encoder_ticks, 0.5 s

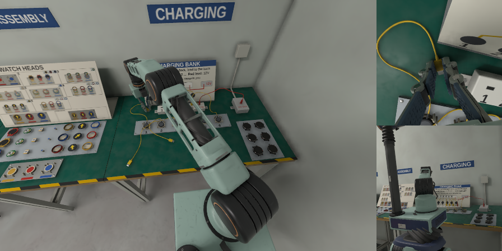R joints -27 68 2 43 -2 68 -1, 639 318 22, 1 0 -100, 49 -87 0, 14. Torso joints 322. Base. Camera -6 127 650, 60 -7 -79, -11 -99 0
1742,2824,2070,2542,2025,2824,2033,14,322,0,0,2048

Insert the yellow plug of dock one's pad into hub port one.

1737,2755,2069,2631,2027,2803,2049,0,322,0,0,2048
